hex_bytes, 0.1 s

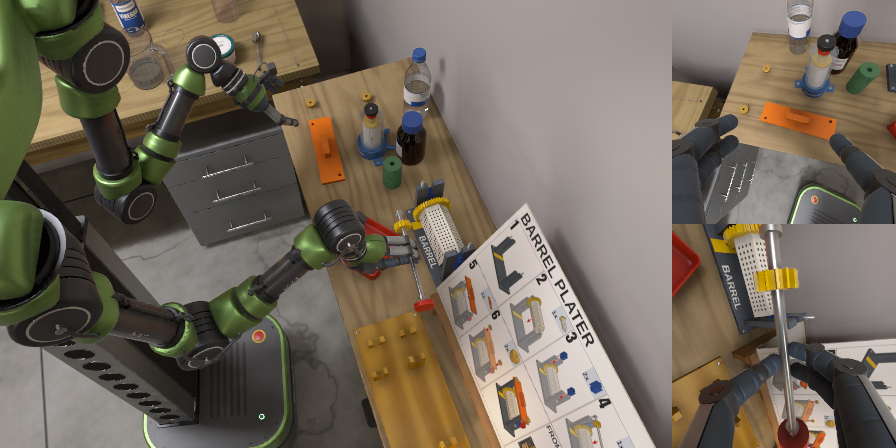R 65 1163 558, 77 62 16, 61 -79 10, 5, tips 0 -10 145, 12 12 147, -12 12 146. L -205 1140 957, 51 79 35, 40 14 -91, 92, tips 0 56 145, 12 -54 146, -12 -54 146. Base. Camera 1356, -6 87 48, 100 7 0

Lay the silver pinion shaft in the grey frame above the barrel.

8E2872876818807806FFF8008008008008008008008008008007FC80280080080043A800800800800800800800800800800800800
